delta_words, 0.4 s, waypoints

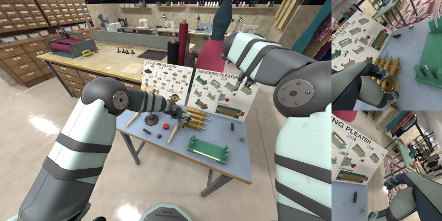R 348 274 436, 2 100 -1, 90 -1 43, 61, tips 12 2 104, 20 75 105, 6 76 105, -9 34 55. L 113 514 401, 8 99 -10, -80 1 -60, 22, tips 13 -22 104, 20 -57 105, 5 -57 105, -9 -35 49. Base. Head 5 44. Camera 619, 0 70 71, 100 0 0

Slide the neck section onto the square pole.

R right 0 open 1t500499500m500500500r500500500 L left 36 up 90 away 19 ccw 9 close 15t501486496i499508498m500506498r500500499 B500500500
